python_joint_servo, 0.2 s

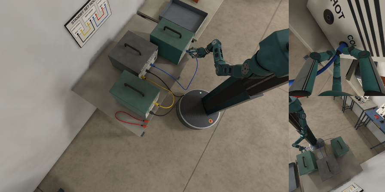R joints 102 20 71 42 -105 -8, 149 -469 862, 56 -55 -61, -39 -83 39, 12, tips 0 -12 152, 21 12 151, -6 4 152. Torso joints 739. Base. Camera 735 233 2102, -4 -29 -96, -98 22 -3
arm.servo_j([1.788, 0.343, 1.238, 0.724, -1.839, -0.142])
arm.gripper.move(0.012)
arm.move_thumb(0.000, -0.012, 0.152)
arm.move_index(0.021, 0.012, 0.151)
arm.move_middle(-0.006, 0.004, 0.152)
torso.move(0.739)
base.move(0.000, 0.000, 0.000)

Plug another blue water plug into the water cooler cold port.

arm.servo_j([1.789, 0.342, 1.245, 0.715, -1.852, -0.132])
arm.gripper.move(0.000)
arm.move_thumb(0.000, -0.002, 0.146)
arm.move_index(0.006, 0.003, 0.145)
arm.move_middle(0.006, -0.003, 0.143)
